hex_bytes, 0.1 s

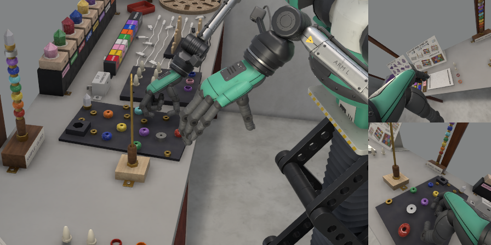R -33 911 1409, 5 94 -34, -98 -1 -18, 20, tips 17 22 106, 17 71 107, 7 44 74, -10 40 66, -22 39 59. L 79 576 868, 0 100 0, 97 0 23, 96, tips 15 12 123, 21 -106 124, 4 -106 125, -13 -107 122, -28 -104 102. Base. Camera 1751, 2 55 84, 100 -4 0

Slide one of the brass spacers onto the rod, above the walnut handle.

7897BD806800800800C94800800800800800800800800800800800800800800800800800800800800800000800800800800800800800800800800800800800800800800800800
